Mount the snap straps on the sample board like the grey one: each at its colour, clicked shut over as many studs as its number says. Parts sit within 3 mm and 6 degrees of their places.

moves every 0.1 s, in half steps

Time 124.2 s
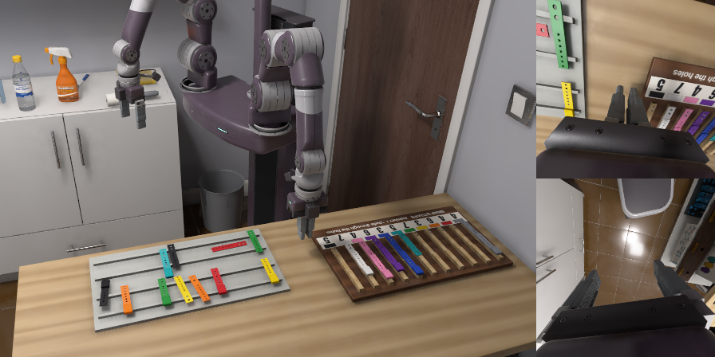C532 R398696645500600500565500424094e428581670 L529724539501600500595499531011e522601562

L386498520e427492499
L388500520e426496501
L393502520e428500502
L415510516e444506499
L439516512e460514493
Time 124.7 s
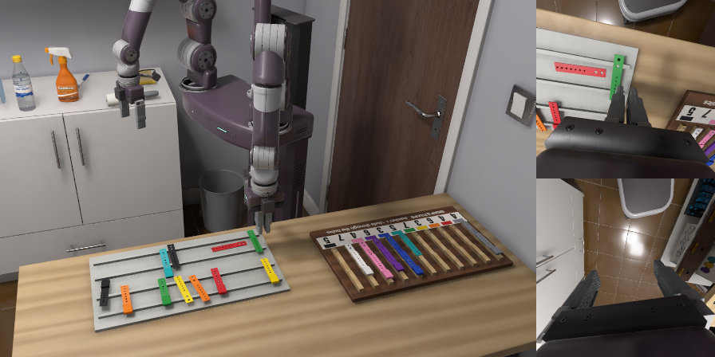C532 R397697645500600500565500424094e428581670 L502725544501600500595499531011e504600562

L467518506e478514491
L487512502e492510491
L498506499e500506494
Le501504498
hold
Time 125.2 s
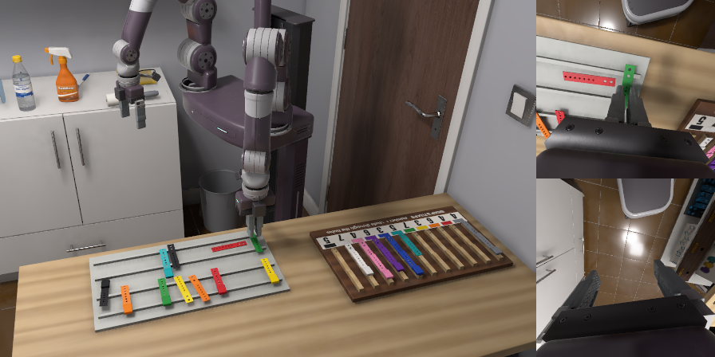C532 R397697645500600500565500424094e428581670 L498728544500600500595500531011e501603561

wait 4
L501498503
hold
hold
hold
L500508506
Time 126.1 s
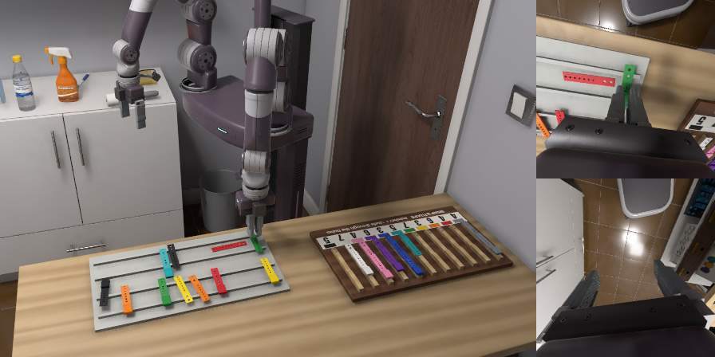C532 R397697645500600499565500424094e428581670 L498728544500600500595500531011e501603561

L499518510500498500500
L498522508
L499520504
L499512502
L501506503
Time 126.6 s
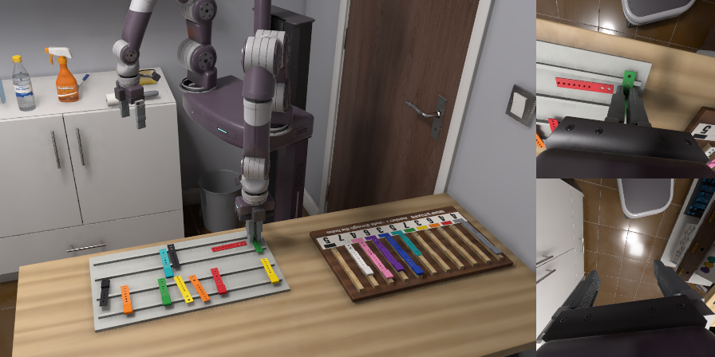C532 R397697645500600499565500424094e428581670 L498733545500600501595500532011e500607558

hold
hold
L500500500500500500489
hold
hold
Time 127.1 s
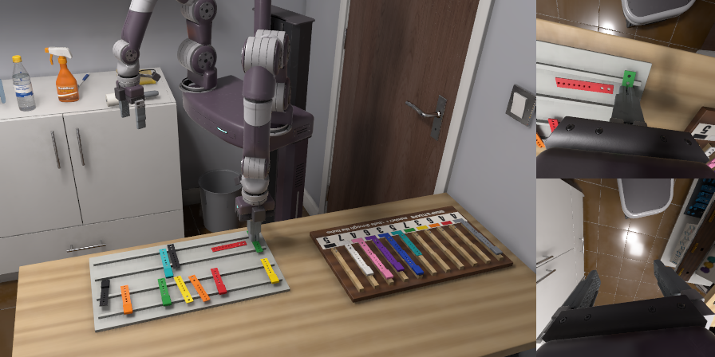C532 R397697645500600499565500424094e428581670 L498733545500600501595500532002e500607558

hold
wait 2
L501484503
L504468501
L523458501
L547458503
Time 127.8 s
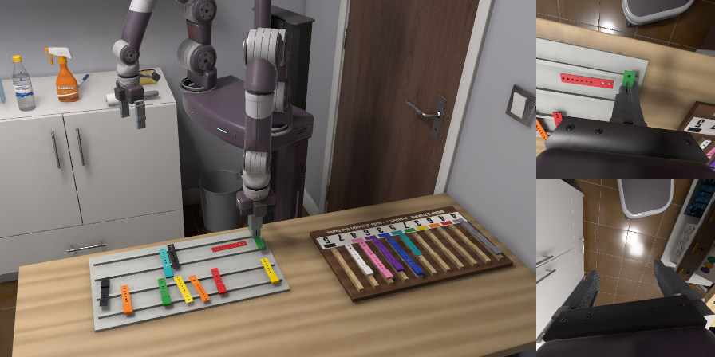C532 R397697645500600500565500424094e428581670 L500728545500600500595500532002e502602561

L579470503
L602484502
L615494504
L616498504
L616500504
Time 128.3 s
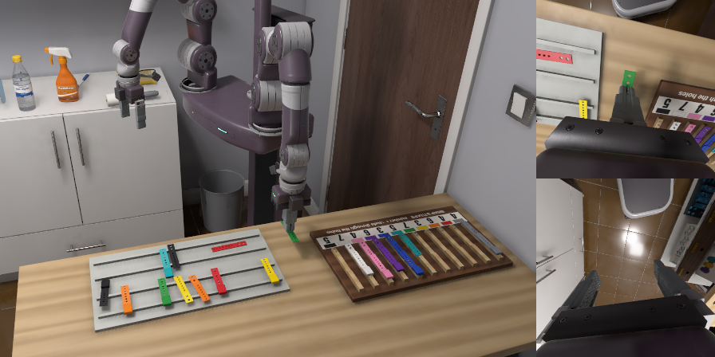C532 R398697645500600499565500424094e428581670 L524724546498600500595501532002e520599565

L616500504
L616500504
L616500506
L616500504
L615500504
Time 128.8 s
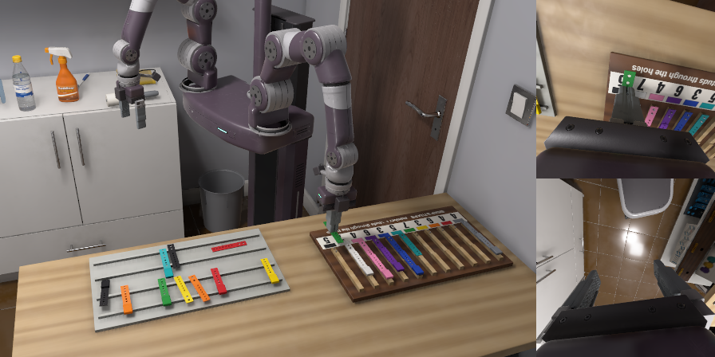C532 R398697645500600499565500424094e428581670 L554724546498600500595502532002e539602568

L615500504
L615500504
L615500504
L615498504
L613498503
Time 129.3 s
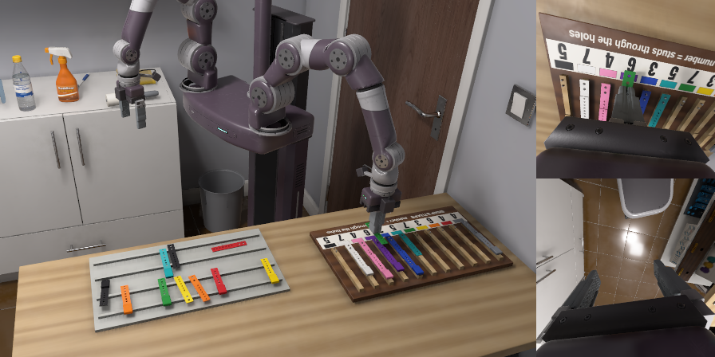C532 R398697645500600499565500424094e428581670 L583724546498600500595502532002e554609572

L612500505499502496500
L612500505
L606500503
L585506502
L562512503
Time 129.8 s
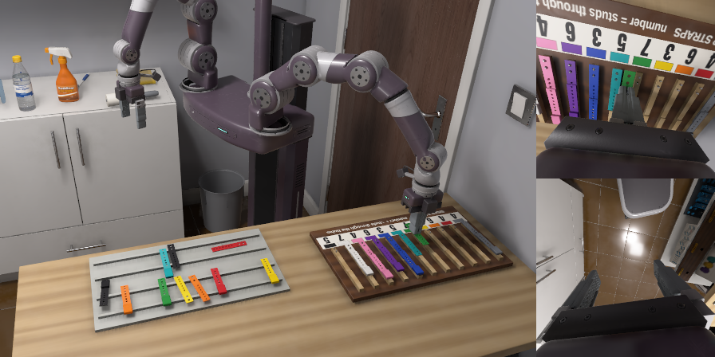C532 R398696646500600499565500424094e428581670 L610725546499600500595501531002e567621574

L533512502
L513510500
L500506500
hold
hold
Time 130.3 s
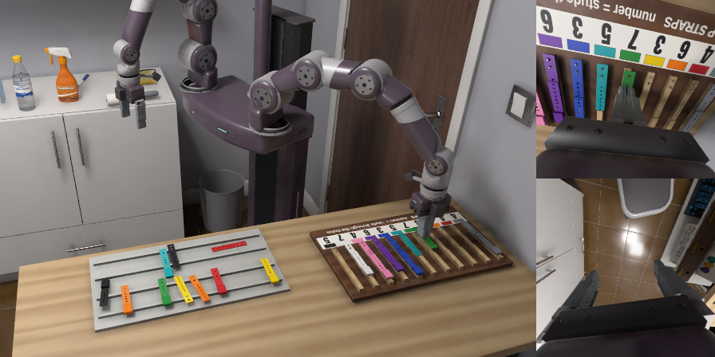C532 R398697646500600499565500424094e428581670 L615728547500600500595500531002e570625574

hold
hold
hold
hold
L496496499
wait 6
L497508501
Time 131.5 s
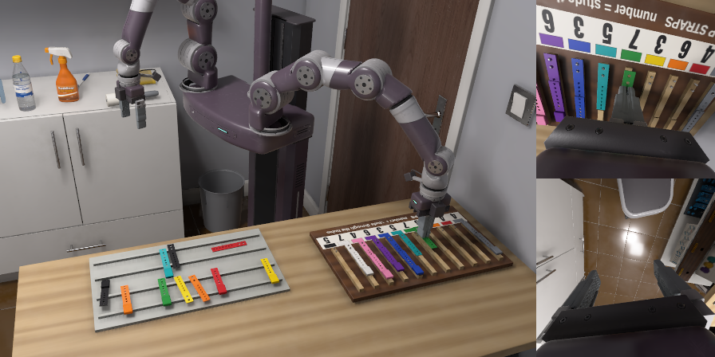C532 R398697646500600499565500424094e428581670 L614728546500600500595500531002e569625574

L496520501499500502500
L496526501
L497526501
L497522503
L494530504
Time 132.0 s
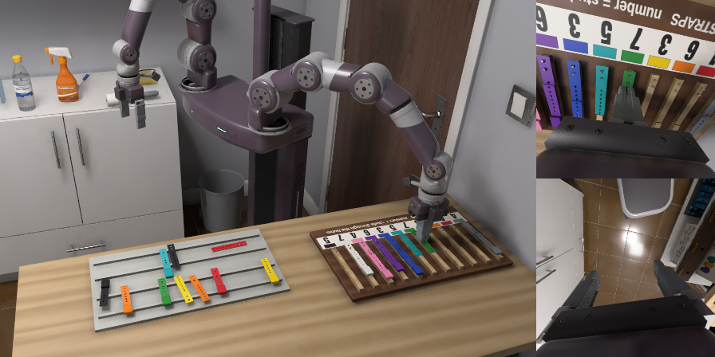C532 R397697646500600499565500424094e428581670 L614731546500600499595500531002e570628574

L494532504
L495532503
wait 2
L495524503
L497516503
L497508503
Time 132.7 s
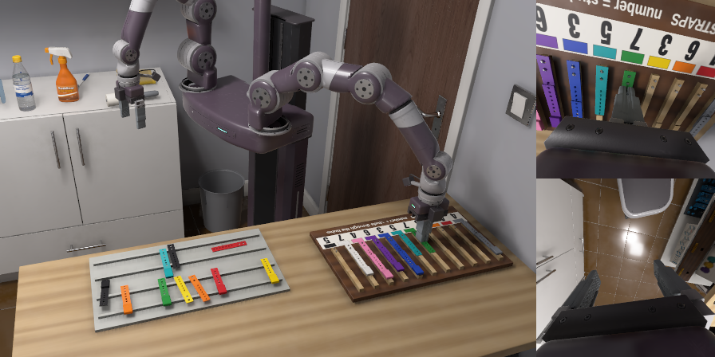C532 R397697646500600499565500424094e428581670 L614731546500600499595501531002e570628574

L497502501
L497500501
L497498501502500501510
L499498502500500500509
hold
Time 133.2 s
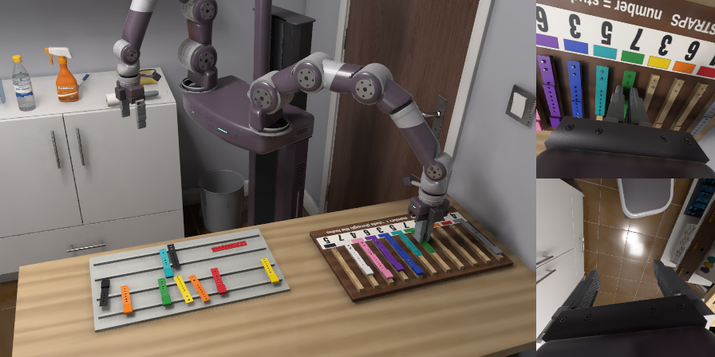C532 R398696645500600499565500424094e428581670 L614731546499600499595501531011e570628574

L499498502
hold
hold
L497482501
L494468500500500500521
L477462493
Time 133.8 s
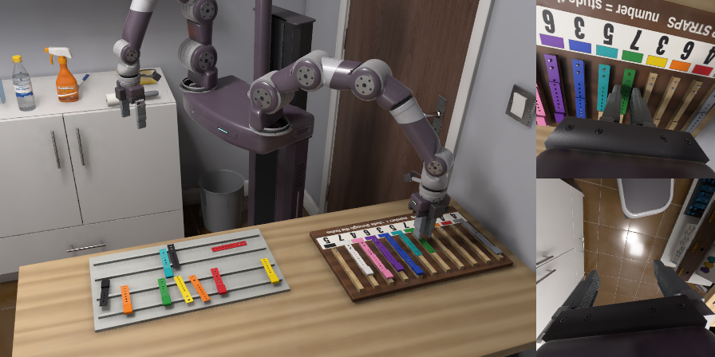C532 R398696646500600499565500424094e428581670 L613727546499600499595501531031e570625574

L452466485
L425478473498500499500
L402490466
L392498463498500499500
L390500462496500499500
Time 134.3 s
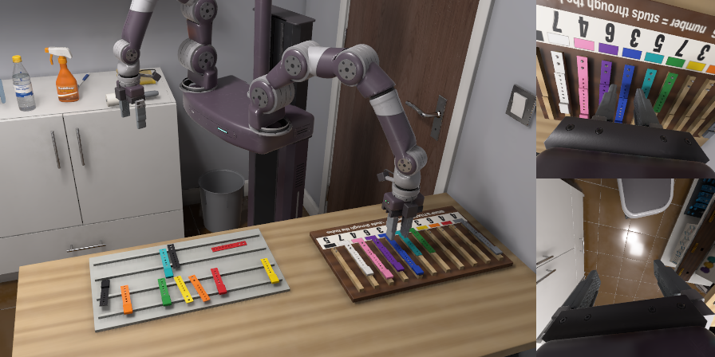C532 R398697645500600500565500424094e428581670 L592724538501600498595500531032e558614570

L390498462
L388498462496500501500
L390500462
L388500462497500501500
L388498462496500501500
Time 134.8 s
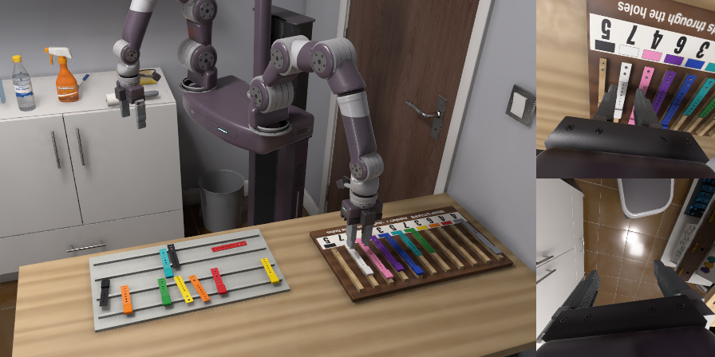C532 R398697645500600500565500424094e428581670 L563724528502600496595500531032e543608563

L390498462
L390498462
L388500462
L390500462
L390498464
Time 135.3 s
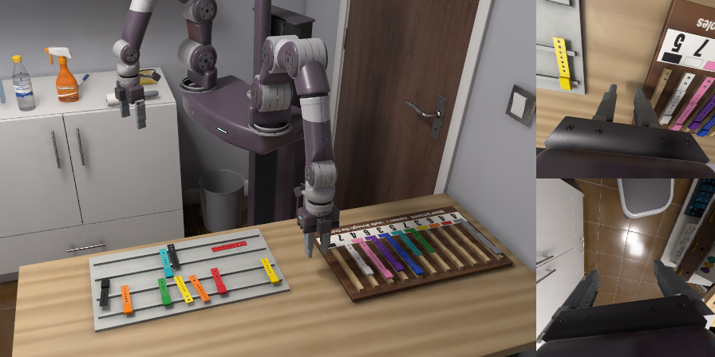C532 R398697645500600500565500424094e428581670 L535724519502600495595499531032e526606557

L388498462497500501500
L388498462496500501500
L390498462494500500500
L390498462491500501500
L390498462491500501500
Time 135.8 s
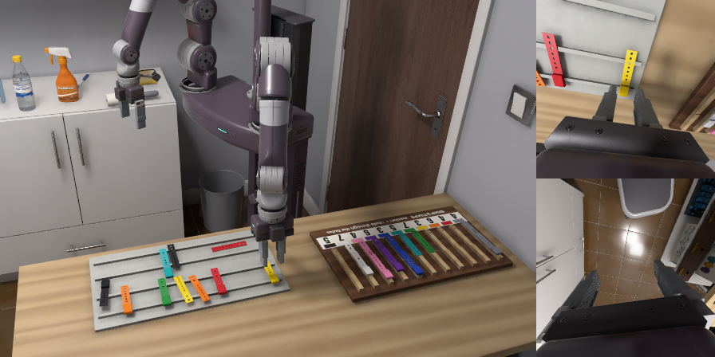C532 R397697645500600500565500424094e428581670 L507724509504599490595500532032e508608553

L390498462
L390498462496500501500
L390498464
L390498464497500501500
L390498464496500501500
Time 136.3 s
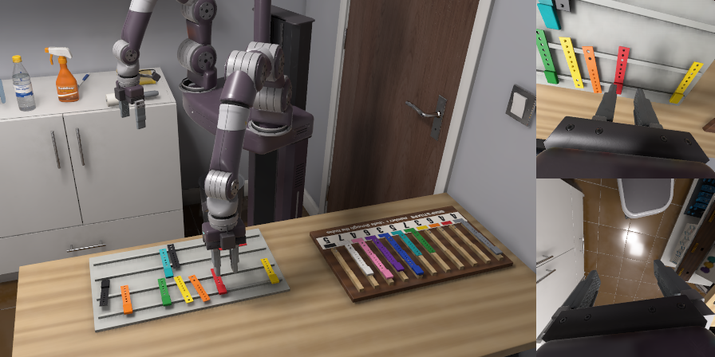C532 R397697645500600500565500424094e428581670 L479724499505599488595500532032e491613550

L390498464
L392498463496500501500
L394498464
L397500467496500501500
L416508473
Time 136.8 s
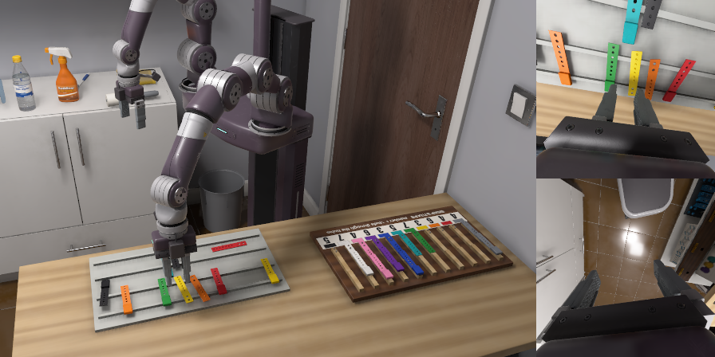C532 R397697645500600499565500424094e428581670 L452724489506599485595500532032e476624548

L441514481
L468514489
L489510496
hold
hold
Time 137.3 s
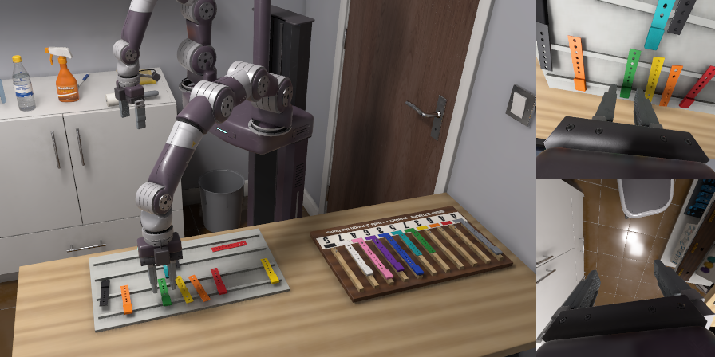C532 R397697645500600499565500424094e428581670 L446727487505599484595500532032e471631547

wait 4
L501498503
L503498503
hold
hold
L501498503
hold
hold
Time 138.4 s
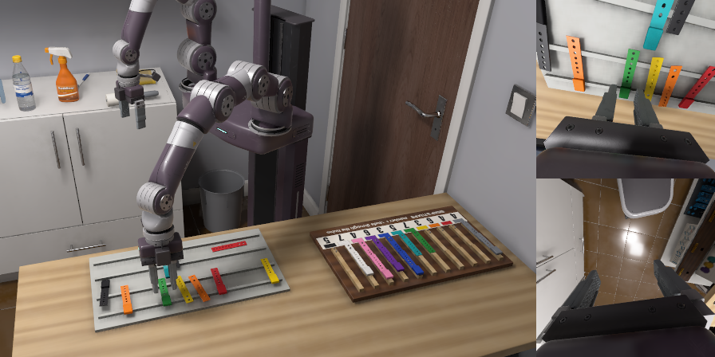C532 R397697645500600500565500424094e428581670 L446727487505599484595500532032e471631547

L504502495
L506510487498502499500
L507518483
L507520483
L505518491
